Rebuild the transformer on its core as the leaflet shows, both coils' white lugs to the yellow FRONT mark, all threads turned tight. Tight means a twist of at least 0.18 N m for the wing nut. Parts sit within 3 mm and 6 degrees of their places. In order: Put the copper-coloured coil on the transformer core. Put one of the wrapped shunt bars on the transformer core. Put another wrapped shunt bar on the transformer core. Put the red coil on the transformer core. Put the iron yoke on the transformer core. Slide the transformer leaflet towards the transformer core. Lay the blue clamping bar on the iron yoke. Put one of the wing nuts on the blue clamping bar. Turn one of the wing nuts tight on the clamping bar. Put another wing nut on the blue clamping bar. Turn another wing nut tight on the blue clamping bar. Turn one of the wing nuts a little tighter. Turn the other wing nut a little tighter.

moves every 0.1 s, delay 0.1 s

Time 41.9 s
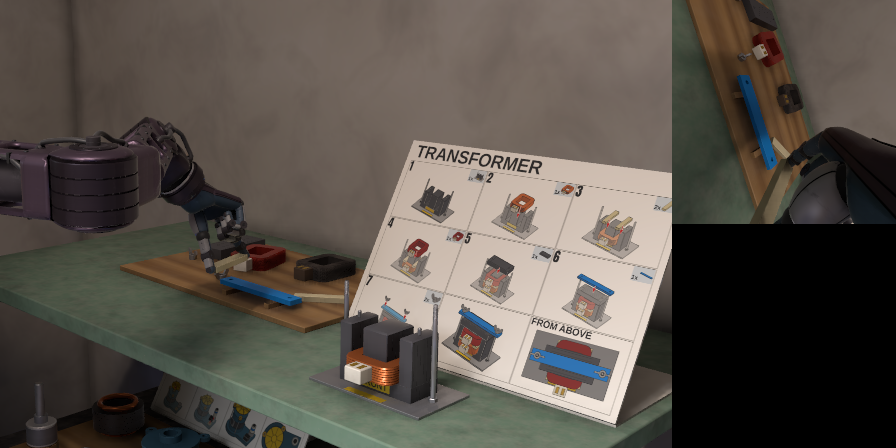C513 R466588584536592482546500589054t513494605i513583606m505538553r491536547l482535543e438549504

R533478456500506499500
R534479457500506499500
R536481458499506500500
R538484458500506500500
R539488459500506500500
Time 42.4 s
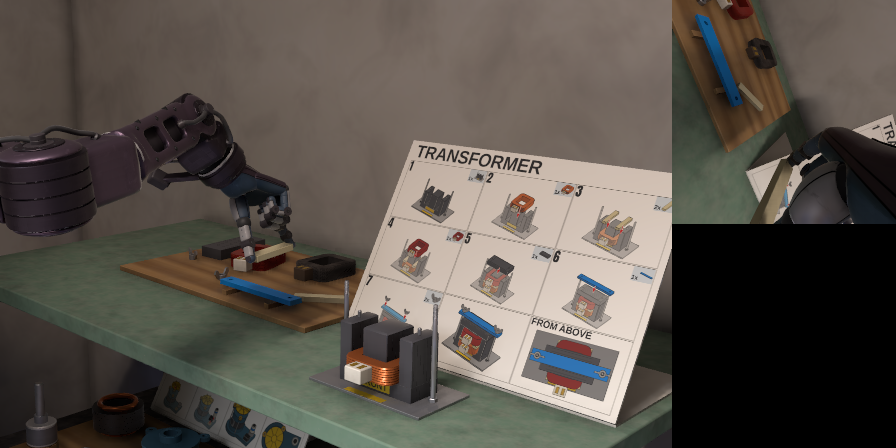C513 R483579562534592478554500584054t513494605i513583606m505538553r491536547l482535543e430546492

R541492458500507499500
R542494460499506499500
R544496460499506499500
R545497463499506499500
R545501464500506499500t499515503i501484502
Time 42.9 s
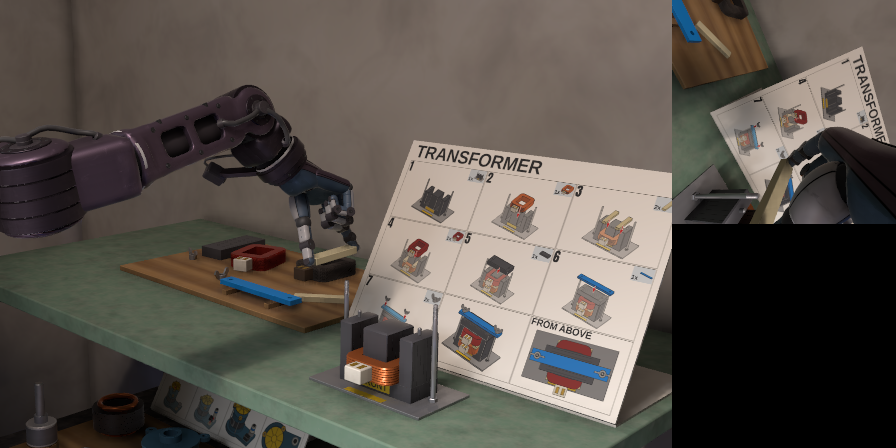C513 R504575542531592475563500578054t513494605i513583606m505538553r491536547l482535543e428546490

R543510466500506499500
R538520471499505499500
R524528482499504499500
R510531493
R501527500
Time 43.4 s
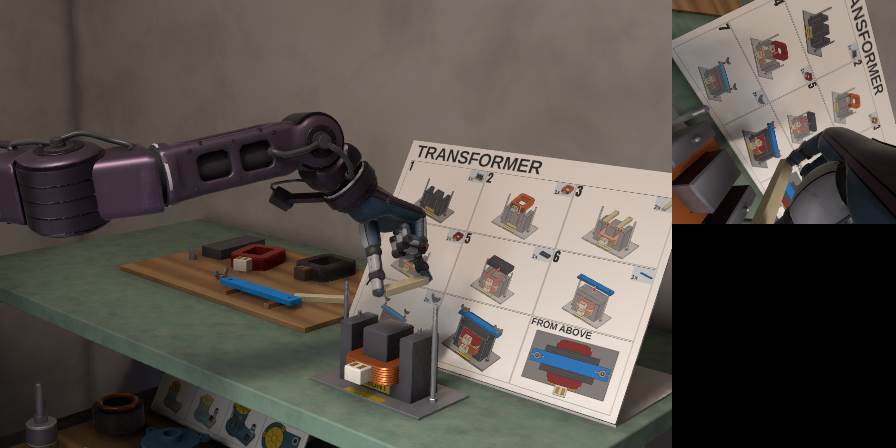C513 R523581527529592472569500572054t512494604i513582606m505538553r491536547l482535543e434548498

R499519501
R499510501
hold
hold
hold
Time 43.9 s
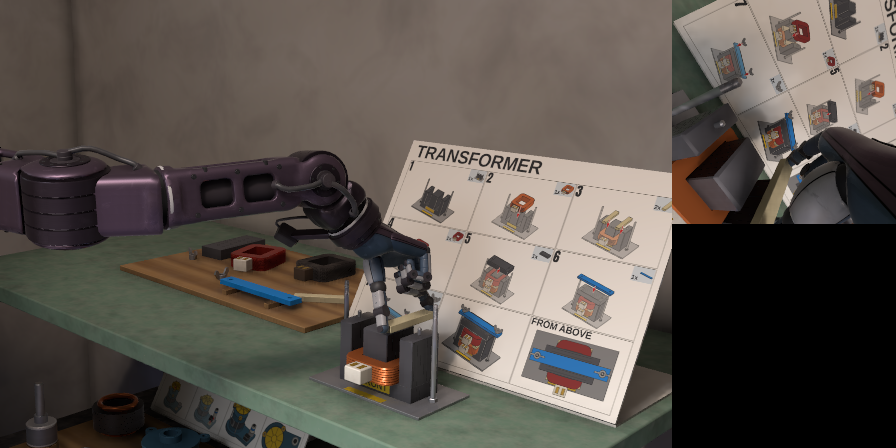C513 R524590526529591472570500572054t512494604i513582606m505538553r491536547l482535543e434551498

Rt501515503
hold
R498499502
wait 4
R499501502
R499503503499500500500
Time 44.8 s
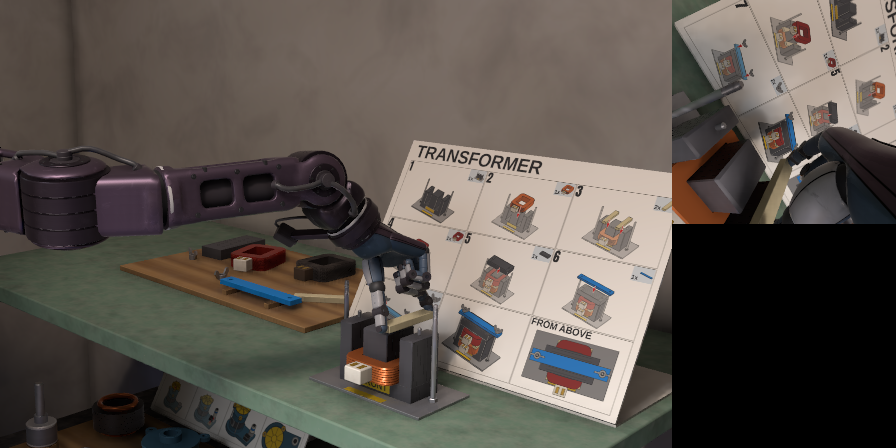C513 R524590527530591472570500572054t512494604i513582606m505538553r491536547l482535543e434551498

R499505502
R499505501
R499505500
R498505501
R498505501
